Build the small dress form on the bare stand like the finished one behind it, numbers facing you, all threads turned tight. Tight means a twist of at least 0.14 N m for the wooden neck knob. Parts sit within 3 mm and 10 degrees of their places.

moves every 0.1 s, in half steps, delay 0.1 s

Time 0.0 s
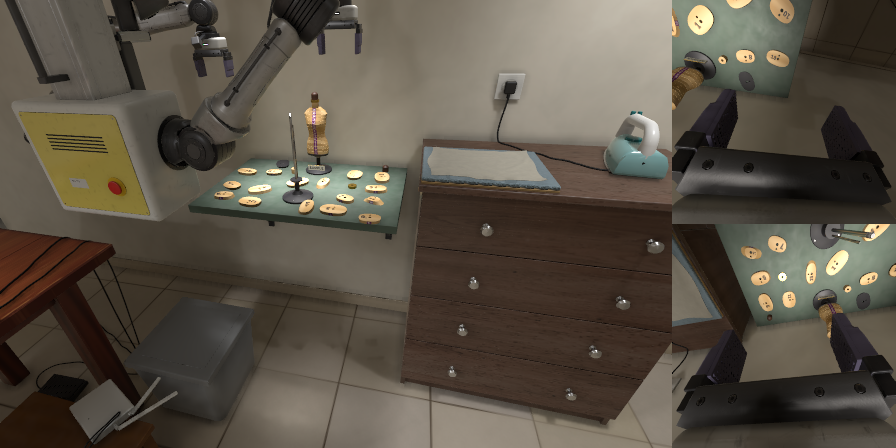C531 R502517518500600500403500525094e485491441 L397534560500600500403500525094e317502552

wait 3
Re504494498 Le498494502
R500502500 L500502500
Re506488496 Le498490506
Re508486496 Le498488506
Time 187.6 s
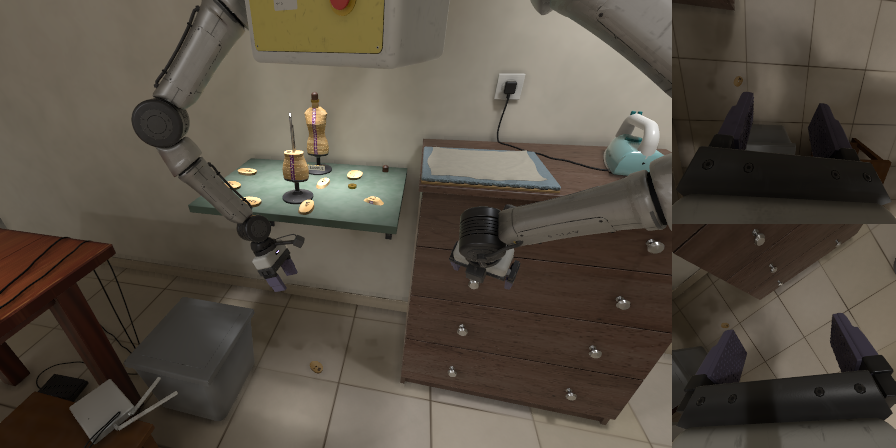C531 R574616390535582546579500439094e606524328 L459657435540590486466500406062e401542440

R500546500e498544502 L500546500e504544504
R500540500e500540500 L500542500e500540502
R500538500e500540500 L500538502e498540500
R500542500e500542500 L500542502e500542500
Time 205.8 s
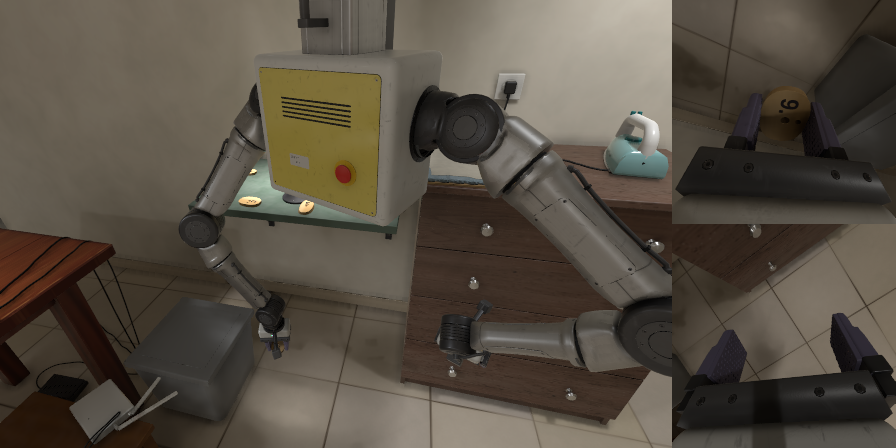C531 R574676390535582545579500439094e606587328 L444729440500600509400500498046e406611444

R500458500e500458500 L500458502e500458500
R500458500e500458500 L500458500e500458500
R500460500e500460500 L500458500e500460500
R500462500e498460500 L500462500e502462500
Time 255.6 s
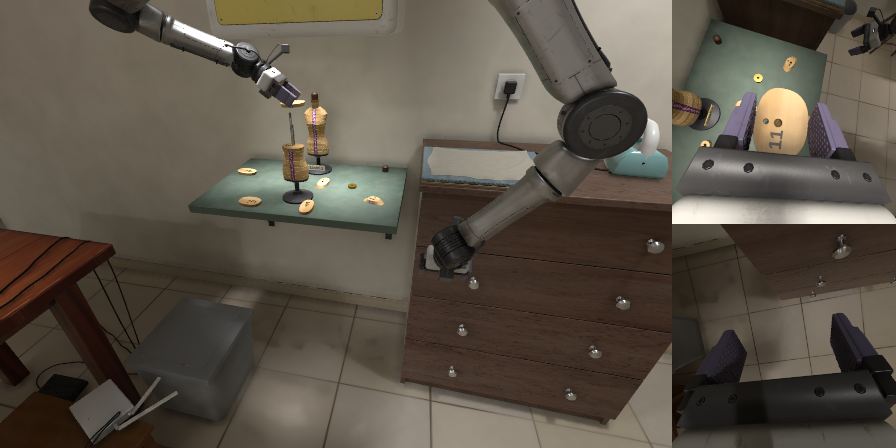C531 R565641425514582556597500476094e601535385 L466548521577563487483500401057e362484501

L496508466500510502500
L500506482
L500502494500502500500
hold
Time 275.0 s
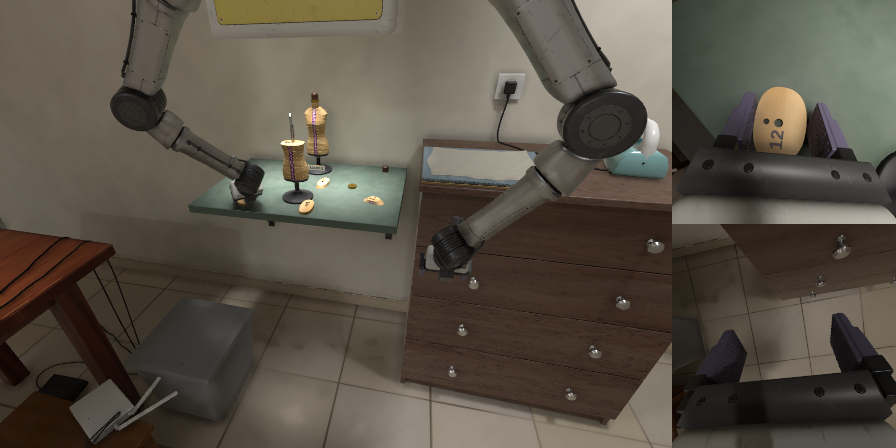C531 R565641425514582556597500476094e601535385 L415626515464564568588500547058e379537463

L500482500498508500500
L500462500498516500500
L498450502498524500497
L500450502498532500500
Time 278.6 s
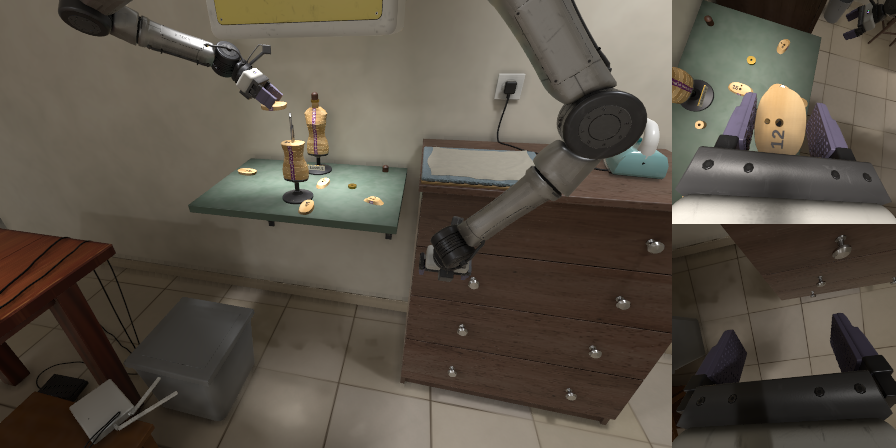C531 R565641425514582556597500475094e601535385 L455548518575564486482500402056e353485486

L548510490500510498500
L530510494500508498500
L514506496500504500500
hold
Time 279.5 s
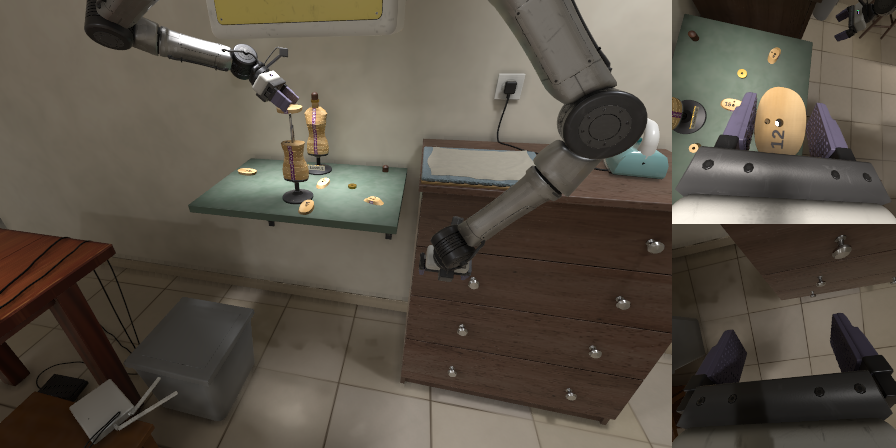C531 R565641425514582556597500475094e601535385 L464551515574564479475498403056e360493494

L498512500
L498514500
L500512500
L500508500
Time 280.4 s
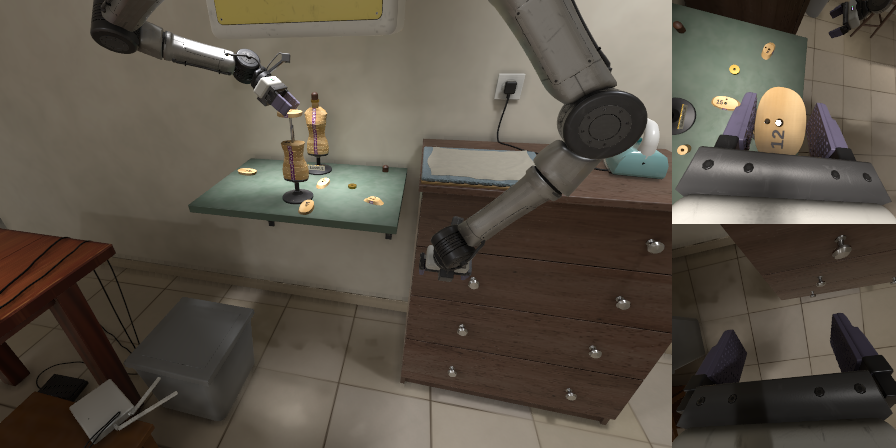C531 R565641425514582556597500475094e601535385 L464554516572565475473493404056e362495495

L502508500500498500500
L502514500
L500514500
L500510500
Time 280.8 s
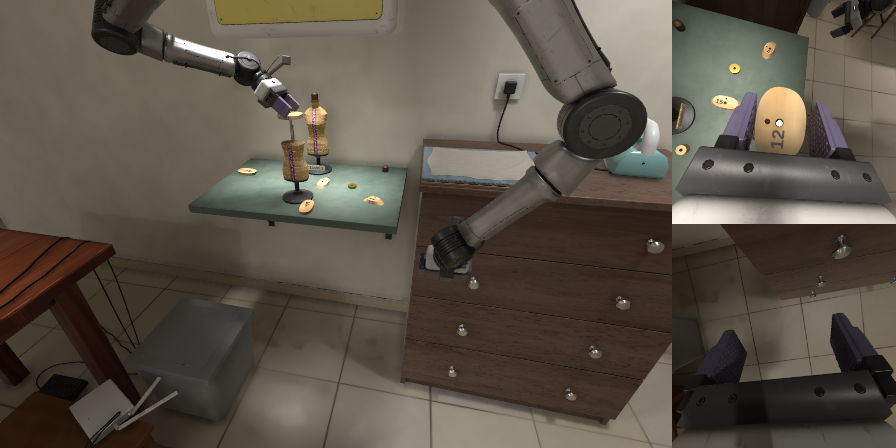C531 R565641425514582556597500475094e601535385 L465556516572565476474493404056e362496495

hold
hold
hold
L500524500
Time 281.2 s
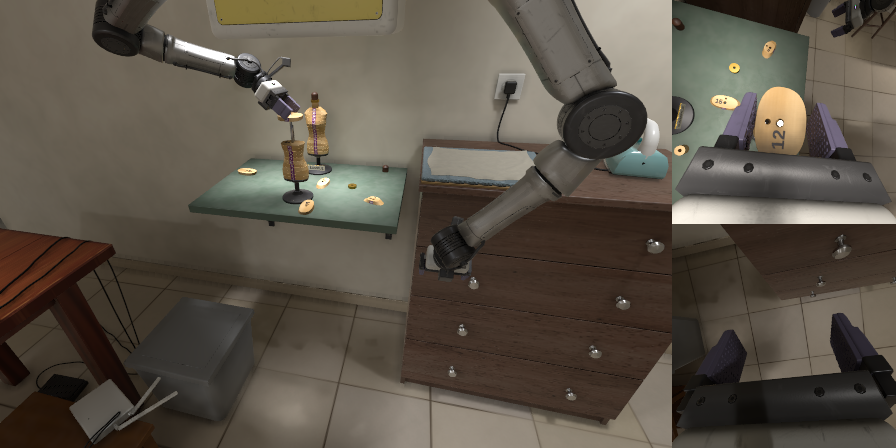C531 R565641425514582556597500475094e601535385 L465557516572565476474493404056e362497495

L500550500
L500568500
L500572500e520532504
L500562500
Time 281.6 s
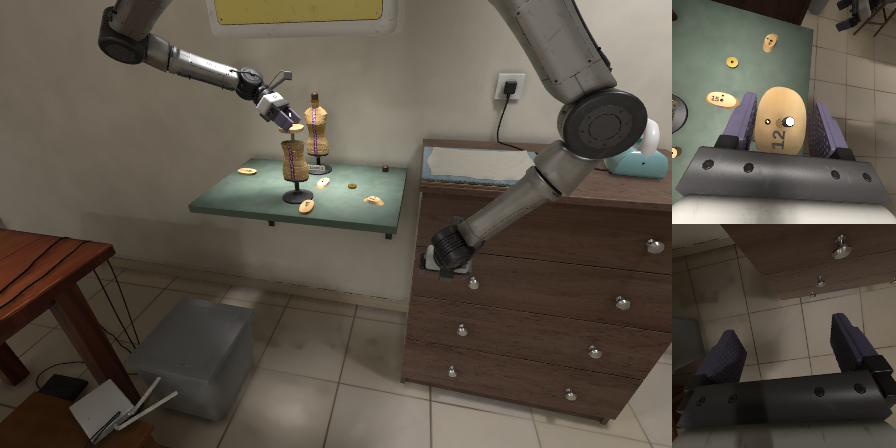C531 R565641425514582556597500475094e601535385 L464568516572565475474493404056e365502495

L500540500500500500512
L500520500
L500506500
hold
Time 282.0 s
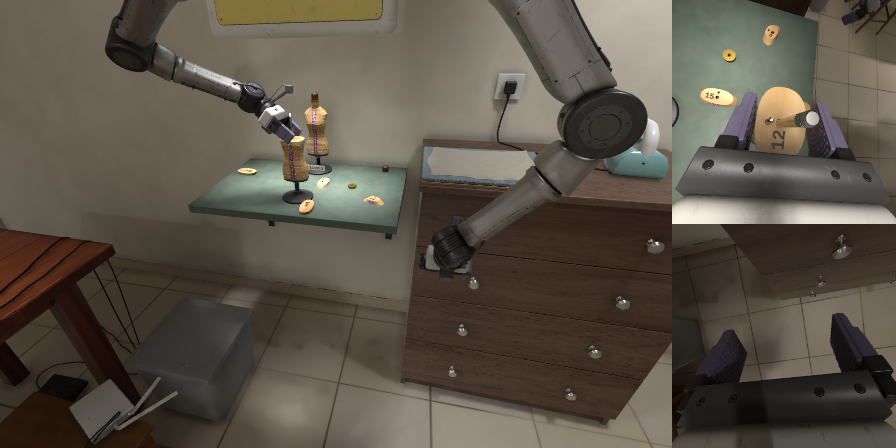C531 R565641425514582556597500475094e601535385 L465576516572564475474493404057e367506495

hold
hold
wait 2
L476490506504498500500
L452478510506494500500
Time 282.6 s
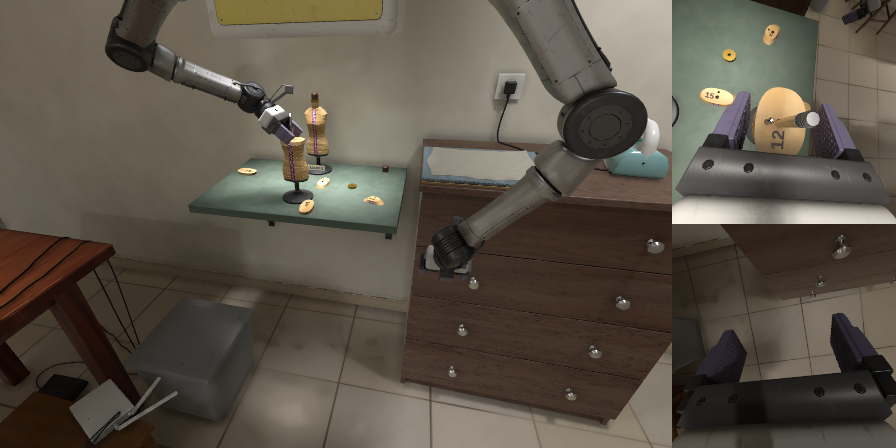C531 R565641425514582556597500475094e601535385 L464575516572564476474493404068e367506495

L434464516508482502500
L428456524508472502526
L430466540506466502500
L436482556504464502500
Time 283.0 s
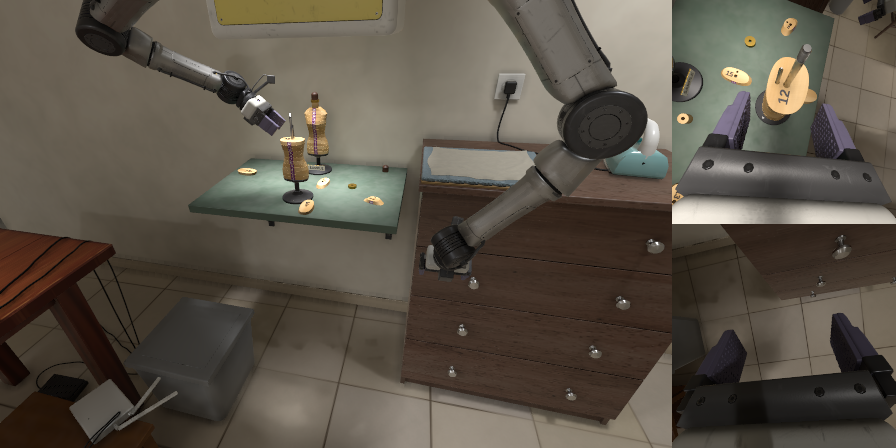C531 R565641425514582556597500476094e601535385 L450568520574567491489498401068e358496488

L442498568502462502500
L444510574502462500500
L446520580500462500500
L446528582500462500500
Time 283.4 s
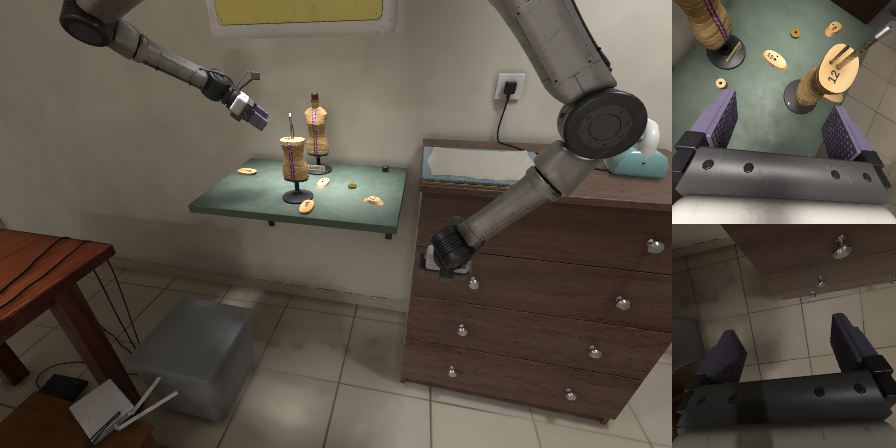C531 R565641425514582556597500476094e601535385 L437568536573567513518500402094e354490484

L446540580500462500500
L446552576500462502500
L446564572498462504500
L444572568498464506500
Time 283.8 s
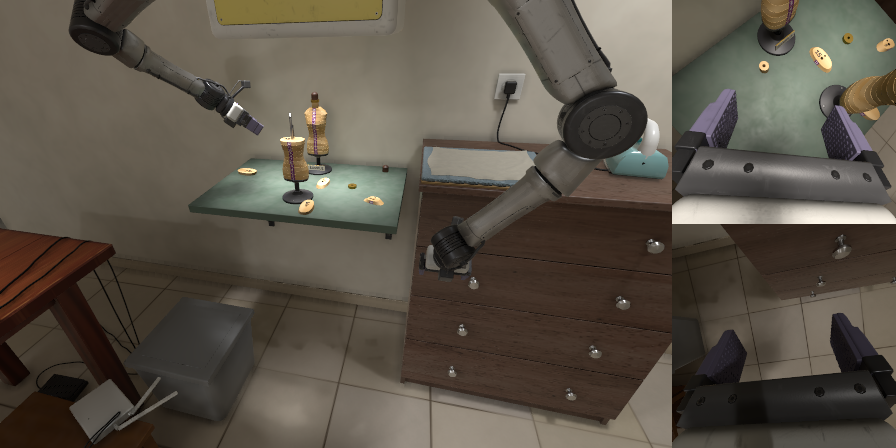C531 R565641425514582556597500475094e601535385 L425577553566568533545500411094e356495485

L446578558496464508500
L448582552496464508500
L452576548496464506500
L456568544496462506500
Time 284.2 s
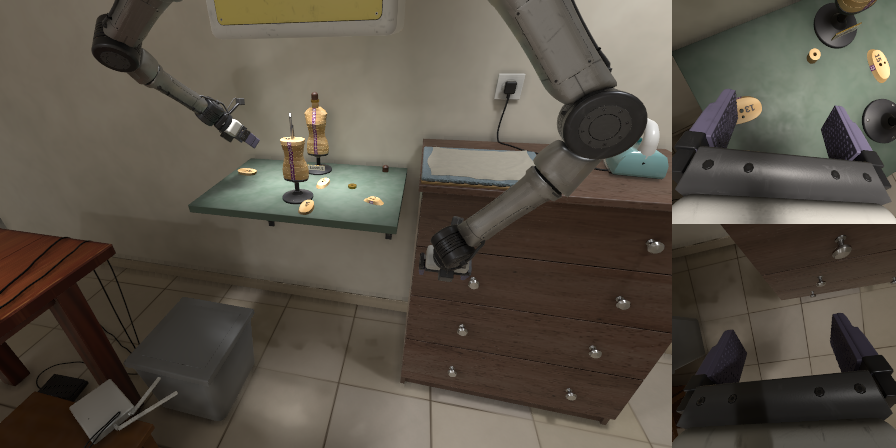C531 R565641425514582556597500475094e601535385 L414594566552572547567500426094e363505488

L462562544496462506500
L470554542494464504500
L478548536494468504500
L484542530496474504500
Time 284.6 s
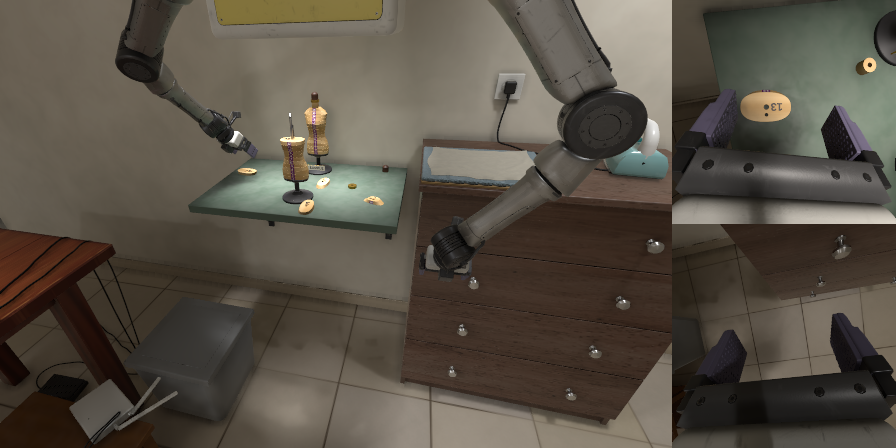C531 R565641425514582556597500475094e601535385 L406607575536575556585499447094e372513494

L490532520498482502500
L494524508498488502500
hold
L500502502
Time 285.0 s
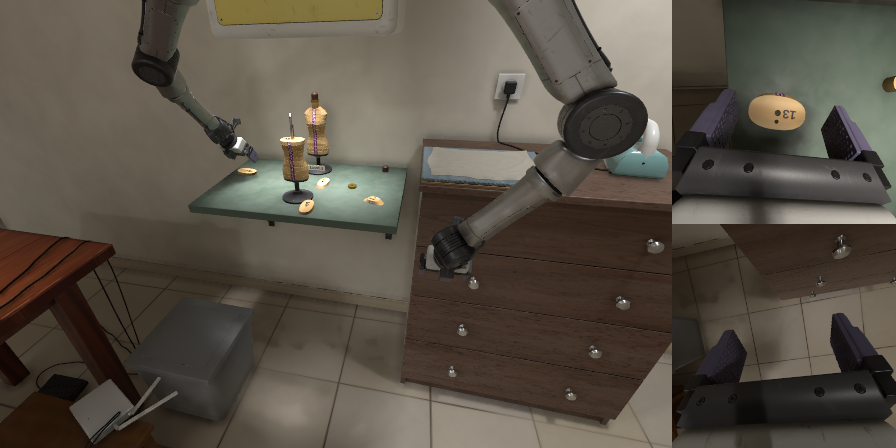C531 R565641425514582556597500475094e601535385 L404613579527577558591500458094e379516499

hold
hold
L504520508
L504540512500502500500
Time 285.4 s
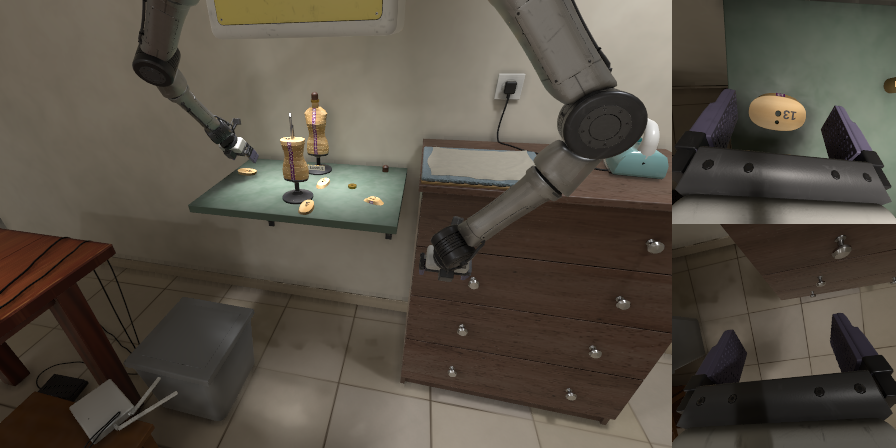C531 R565641425514582556597500476094e601535385 L404613579527577558591500458094e379516499

L504552506
L500550500
L498538498
L498526498
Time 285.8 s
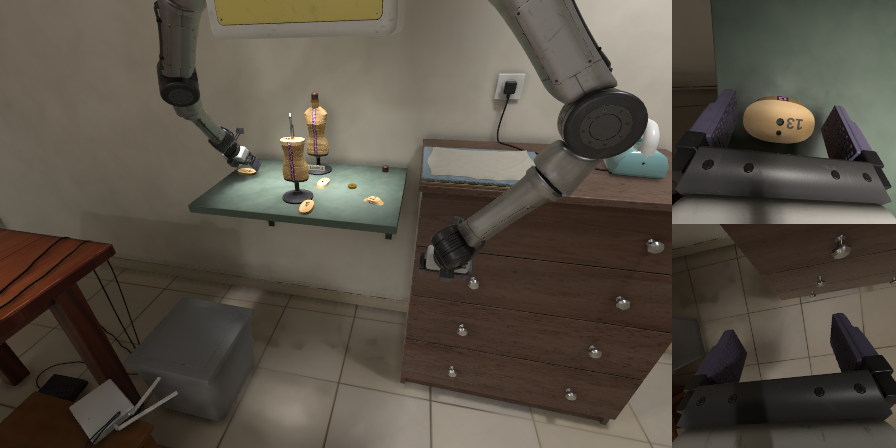C531 R565641425514582556597500475094e601535385 L405624580528577558590500457094e391529496

L498514498
hold
hold
L500498502500500500494
hold
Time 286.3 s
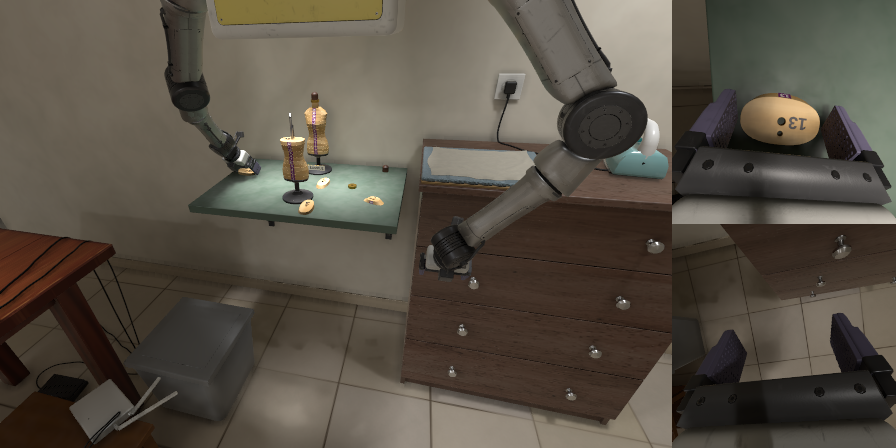C531 R565641425514582556597500475094e601535385 L405626580528577558590500457094e396533496

L500500500
hold
L500500500500500500494
L500500500
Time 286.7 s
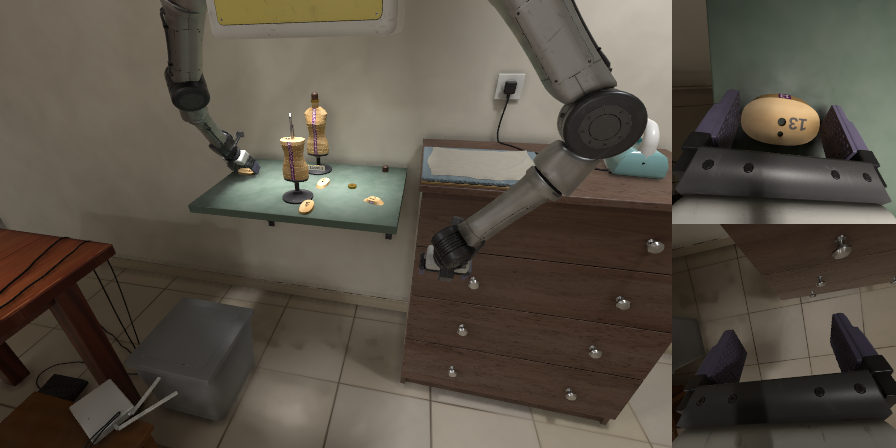C531 R565641425514582556597500475094e601535385 L405626580528577558590500457088e396532496

L500500500500500500494
hold
L500500500500500500494
hold
hold
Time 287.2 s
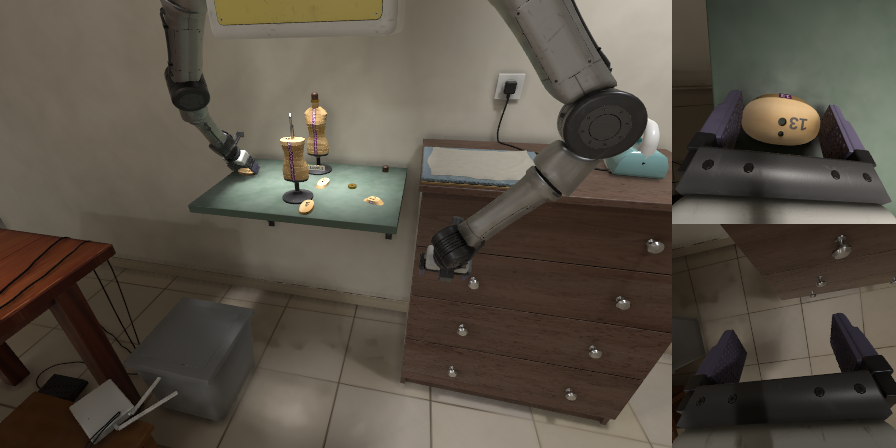C531 R565641425514582556597500475094e601535385 L405626580528577558590500457083e396532496

L506480498500506500500
L514460494498514502500
L518454488498524502500
L528456484498532500500
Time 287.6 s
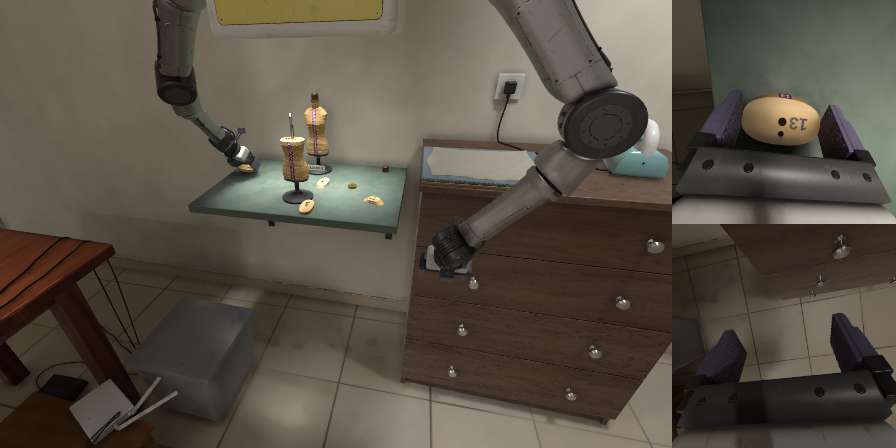C531 R565641425514582556597500476094e601535385 L406621579531577555587501451083e390529496

L534462480496536500500
L534466480496536502500e472468508
L532468482498536502500e478470508
L532468482498538502500
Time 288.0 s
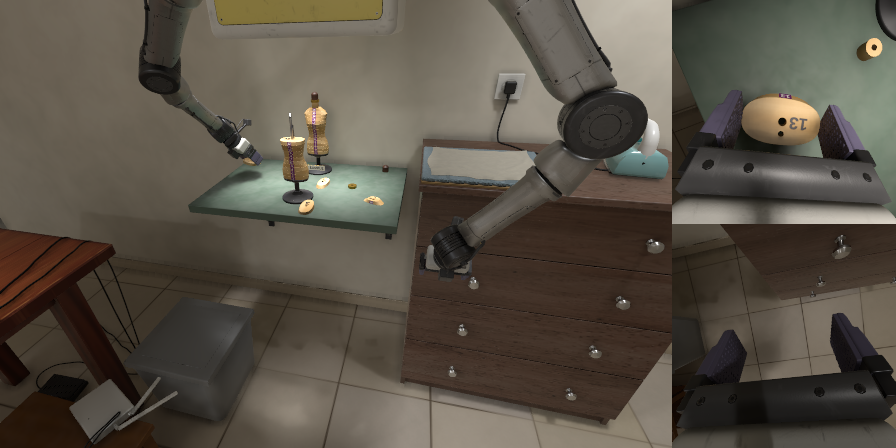C531 R565641425514582556597500476094e601535385 L413613575543579544571500430083e381521496

L532470480498538502500
L532470480498536502500
L532470480498536502500
L532468480498538502500
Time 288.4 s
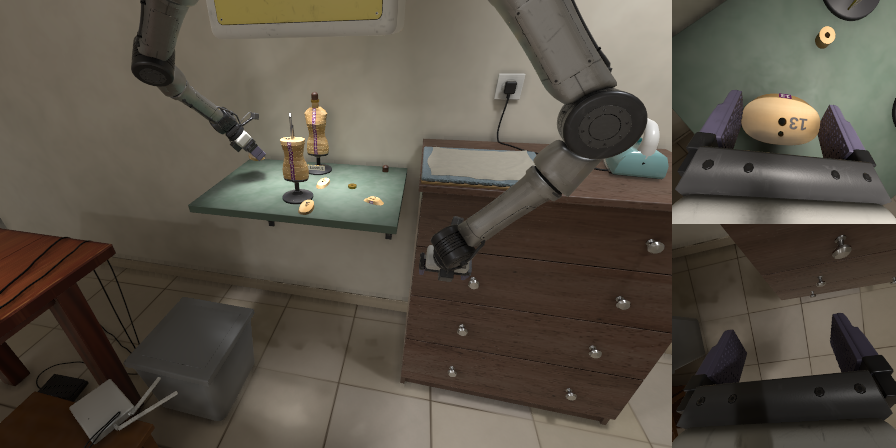C531 R565641425514582556597500476094e601535385 L420606570552580530549500413083e378516498

L532468480498538502500
L534468480498536502500
L534468480500536502500
L532468478500536500500
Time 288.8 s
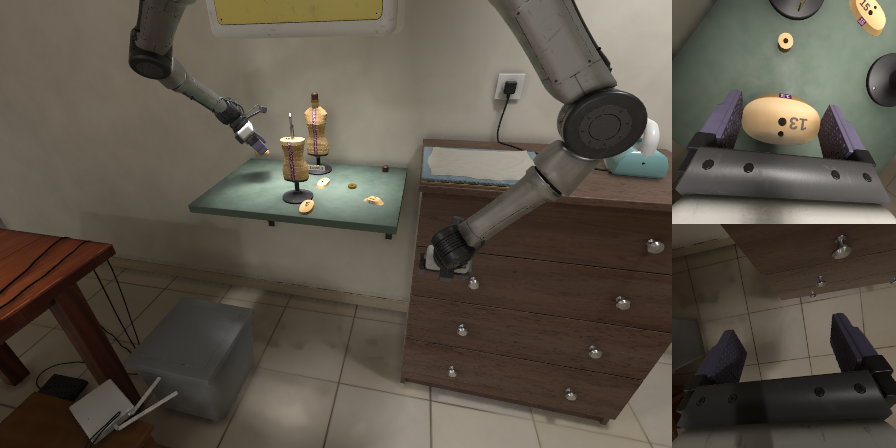C531 R565641425514582556597500476094e601535385 L427599566556581513523500403083e376512500

L532466478498536500500
L534466480498538502500
L536464480500538502500
L536464478500536502500
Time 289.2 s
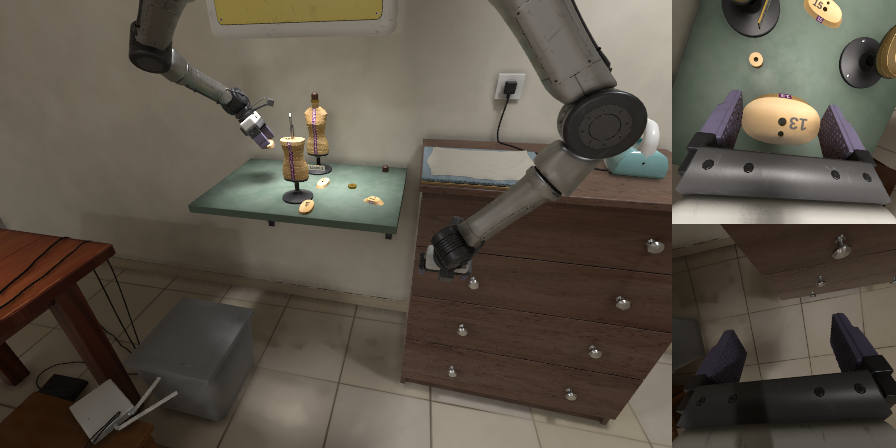C531 R565641425514582556597500476094e601535385 L435592561557582497495500400083e376509503

L534466476500536500500
L534466478500536500500
L532466476500536500500
L532466476500538500500
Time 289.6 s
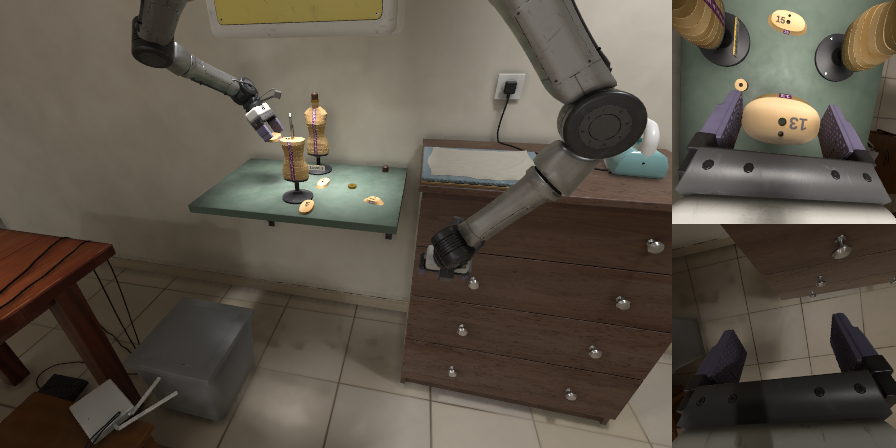C531 R565641425514582556597500475094e601535385 L442584556554583482468500405083e377506506

L530468474498538498500
L528468474498536498500
L526468474498536498500
L524470474498536500500
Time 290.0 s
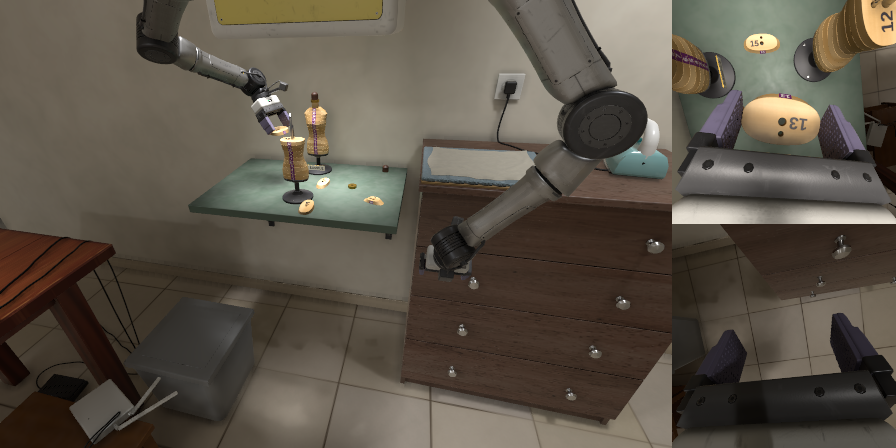C531 R565641425514582556597500475094e601535385 L448577550547582467443500418083e379504509

L526470474498536498500
L524470474498536498500
L522470472498536498500
L522468472498538498500e516486520
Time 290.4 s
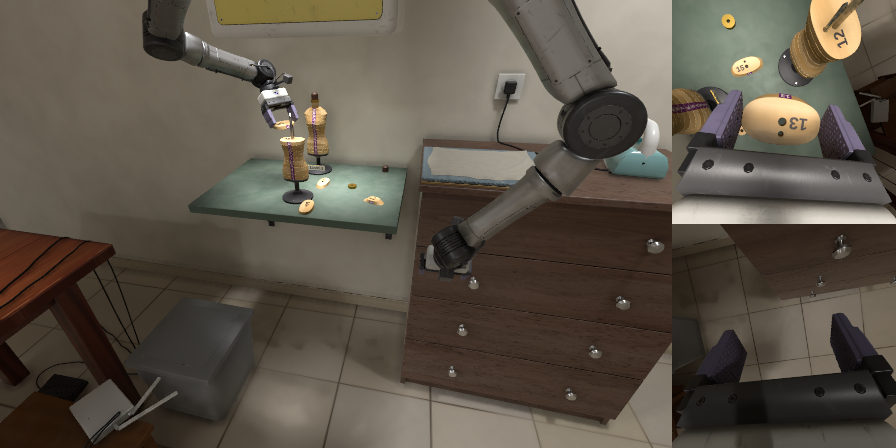C531 R565641425514582556597500475094e601535385 L453570545537581455423500437083e382502512

L524468472498538498500
L524466474498536500500
L522466472496536500500
L524464470496536498500
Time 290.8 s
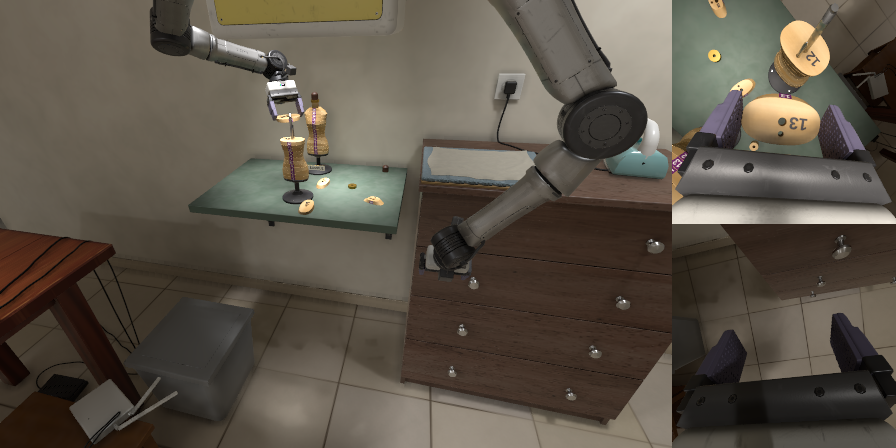C531 R565641425514582556597500475094e601535385 L458563538524580445408500460083e386500516

L524462470496536498500
L524460468496536500500
L520458464496536500500
L516460458496536500500
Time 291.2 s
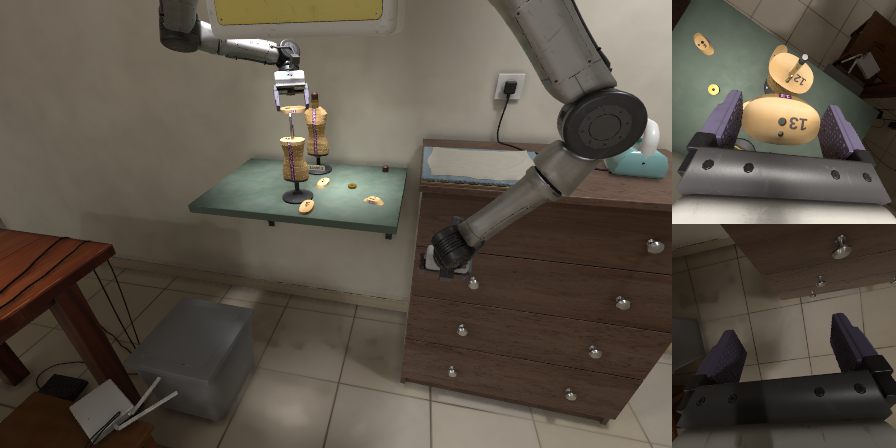C531 R565641425514582556597500475094e601535385 L463555531508578439401500487083e391498520

L506466450496536500500
L494476446496536500500
L486492450498530500500
L486504458498524500500
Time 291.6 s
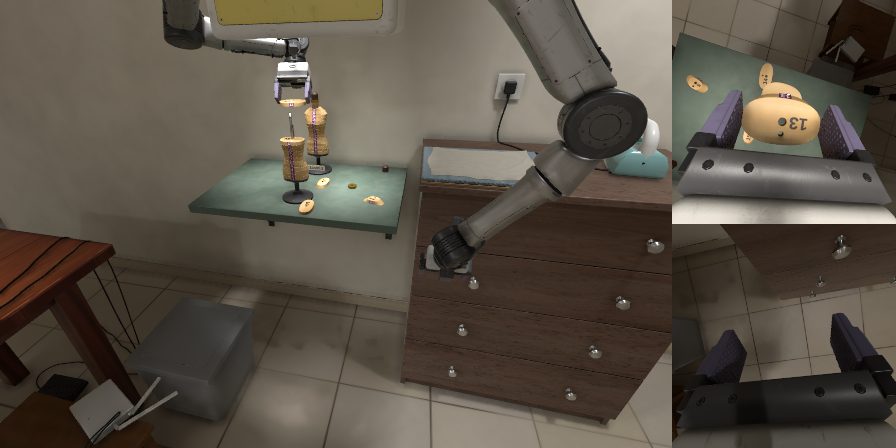C531 R565641425514582556597500475094e601535385 L464548520491577437401500514083e393496522

L488512468498518500500
L492512480500512500500
L496508490
hold
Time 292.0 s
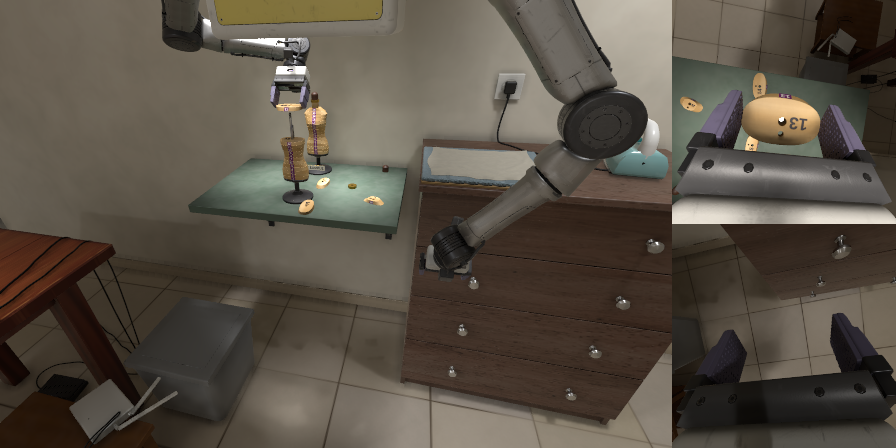C531 R565641425514582556597500475094e601535385 L461551514483577438403500526083e392498521

hold
hold
L500504502
L498508504
L500512502
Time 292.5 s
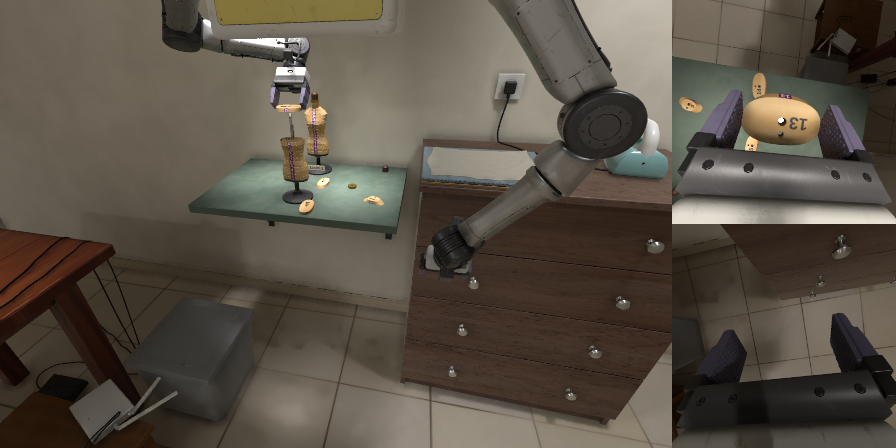C531 R565641425514582556597500475094e601535385 L461551515484577438403500526083e392498521

L500512500
L500512500
L500512500
L500508500
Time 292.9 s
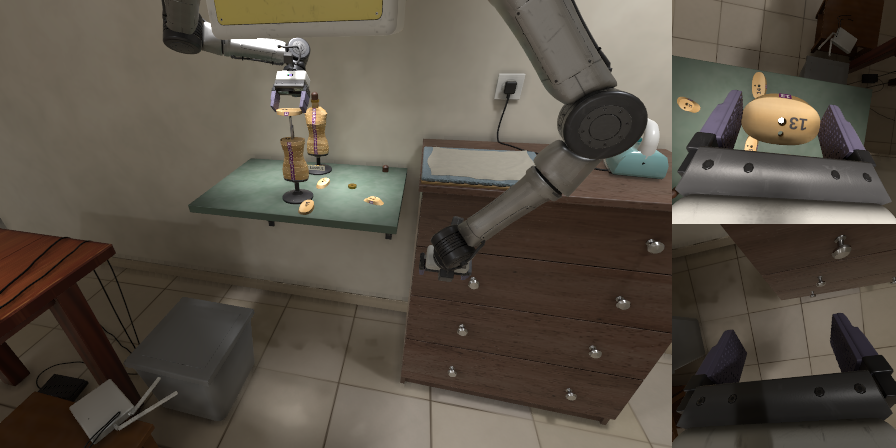C531 R565641425514582556597500475094e601535385 L461554515484577438403500526083e393499521

hold
hold
L500502500
L500506500500502500500
L500512500
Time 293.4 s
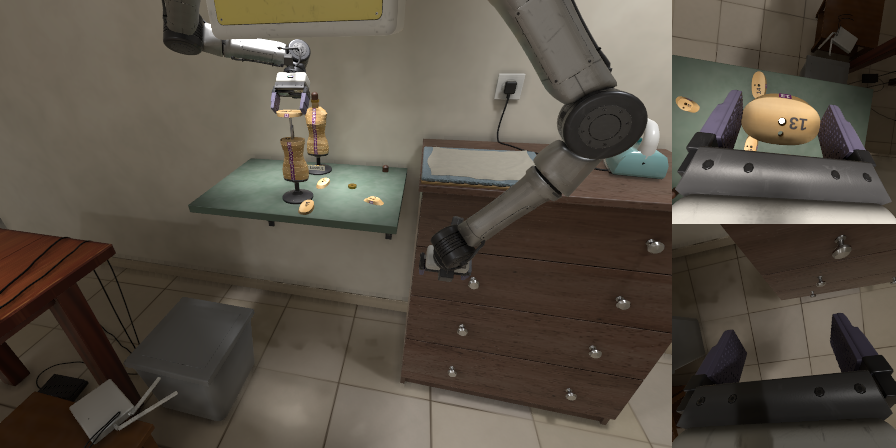C531 R565641425514582556597500475094e601535385 L461555515484577438403500526083e393500521

L500516500
L500512500
hold
hold
L500504496e498496502
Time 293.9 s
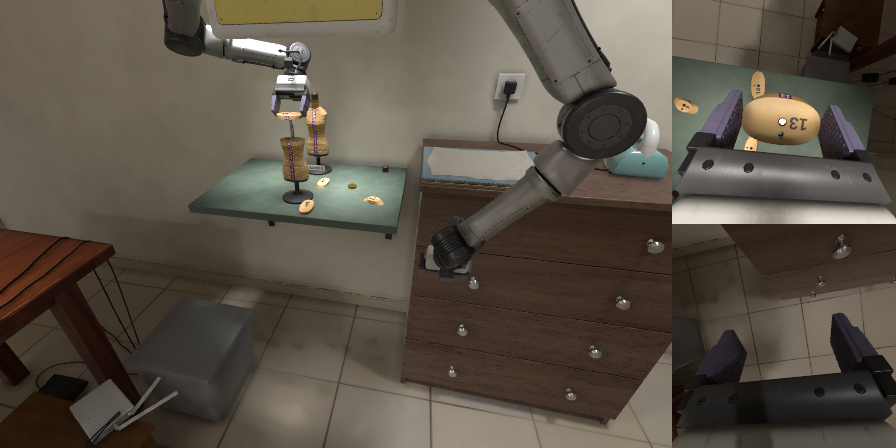C531 R565641425514582556597500476094e601535385 L461557515483576438404500527083e393500520

Le498494502
L500504496500498500500
L500506498
L500506500
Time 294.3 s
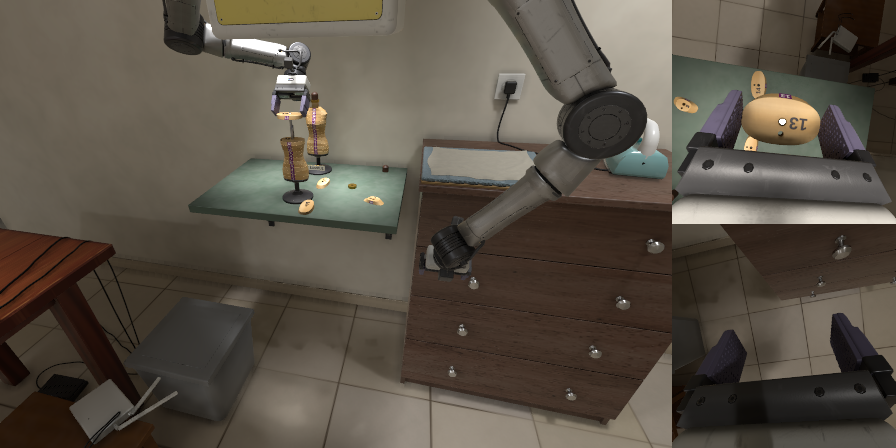C531 R565641425514582556597500475094e601535385 L461557515483577438403500526083e393500521

hold
hold
hold
L500522500
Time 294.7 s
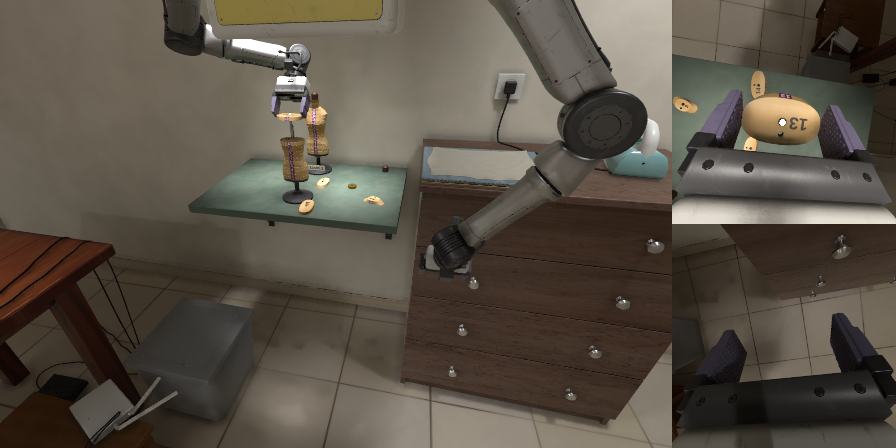C531 R565641425514582556597500475094e601535385 L461558515484577438403500526083e393500521

L500546500
L500558500
L500560500
L500550500
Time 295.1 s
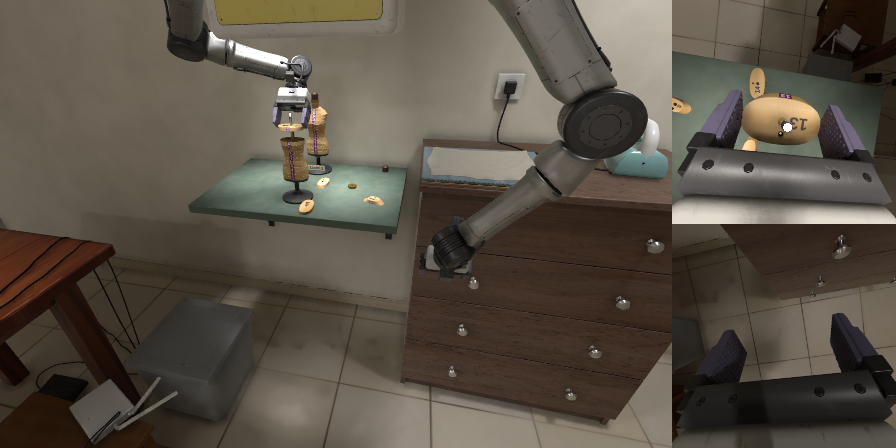C531 R565641425514582556597500475094e601535385 L461567515484576438403500526083e395504520

L500536500500500500511
L500518500
hold
hold
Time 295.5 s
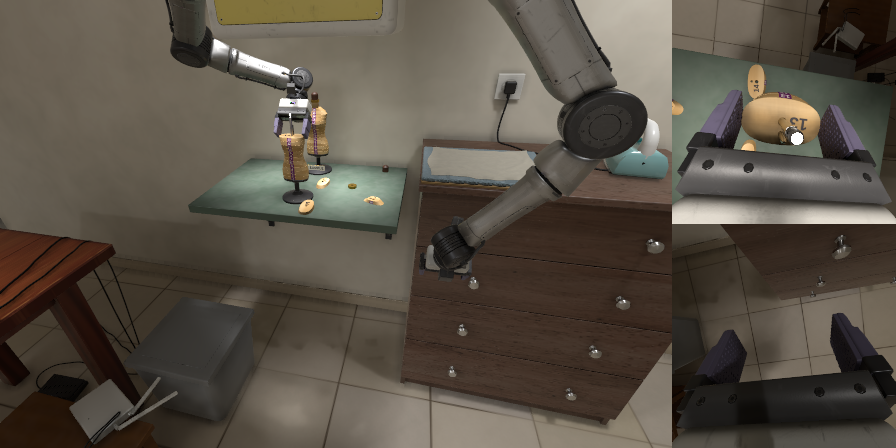C531 R565641425514582556597500475094e601535385 L461574515484576438403500526083e397507519

hold
hold
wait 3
R500498500e506502498 Le498500502
Re510506496 L500498500e496506504
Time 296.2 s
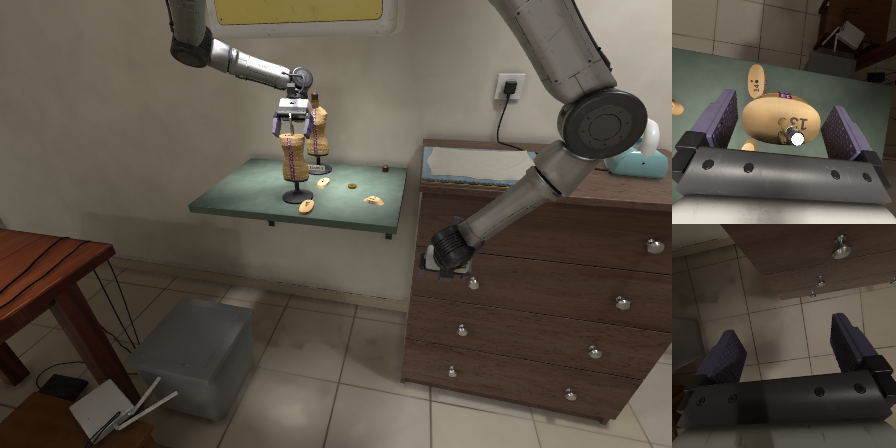C531 R565641425514582556597500476094e601535385 L461574514484576438403500526094e397507519

Re514508496 Le494510502
Re516510496 Le492514502
Re520514494 Le492518504
Re522516494 Le490520504
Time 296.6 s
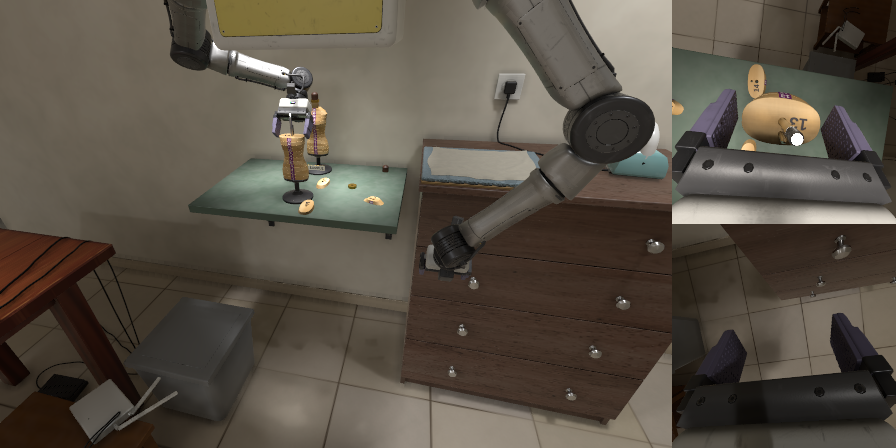C531 R565641425514582556597500476094e604537384 L461574514483577438403500526094e396509519

Re522516494 Le490522504
Re522516494 Le492522504
Re522518494 Le492522504
Re522518496 Le492524504
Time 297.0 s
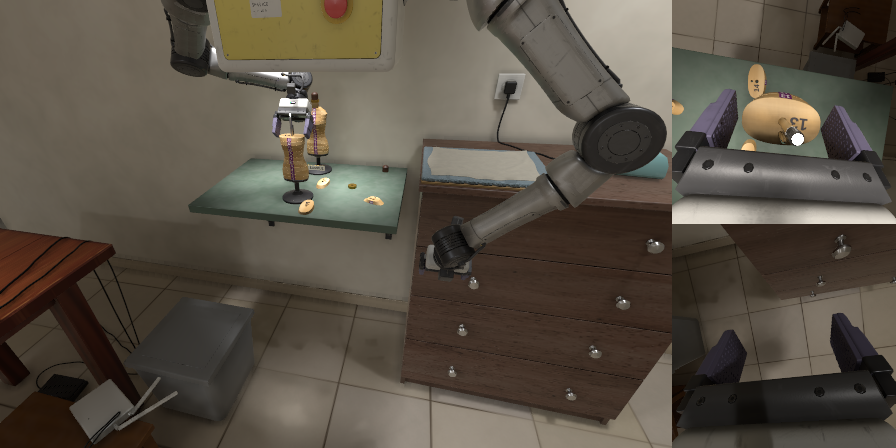C531 R565641425514582556597500475094e608540382 L461574514484577438403500526094e394514520

Re520518496 Le492524504
Re516516496 L500500500e494520504
Re512514498 Le496516504
R500502500e510512500 Le496514502
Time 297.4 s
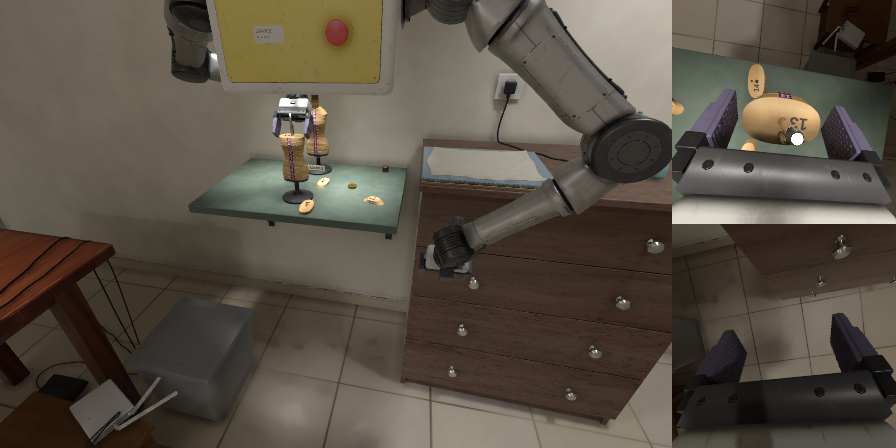C531 R565641425514582556597500476094e613544381 L461574515484577438403500526094e393519521

Re506510500
R500502500 L500502500
hold
hold
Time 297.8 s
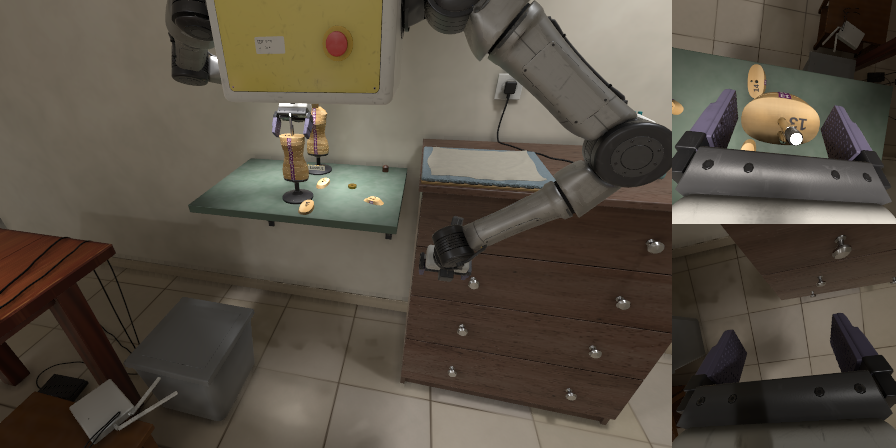C531 R565641425514582556597500475094e614546381 L461574515484577438403500526094e392521522

hold
hold
R482492512502500500494
R462484528504500500500
R442474544506498498500
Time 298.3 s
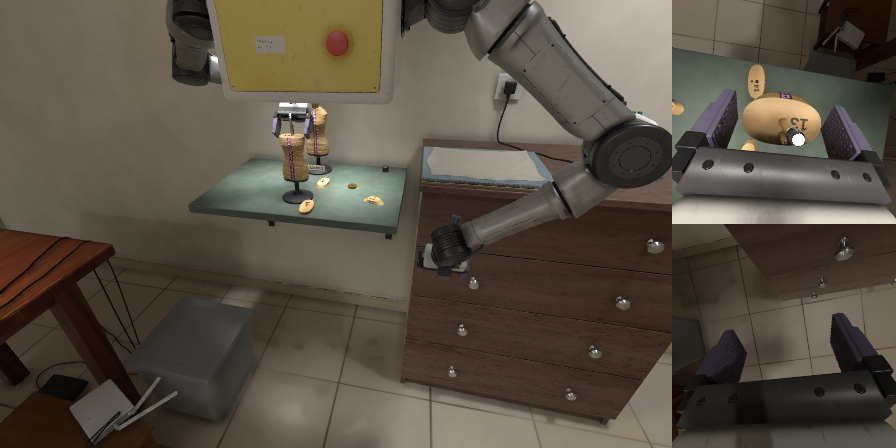C531 R563640426514581557597500476094e614547381 L461574514484576438403500526094e392521522

R430468552508498498500
R424462556510498498494
R420458554512498498494e460546512
R416460546514498498494e452548512
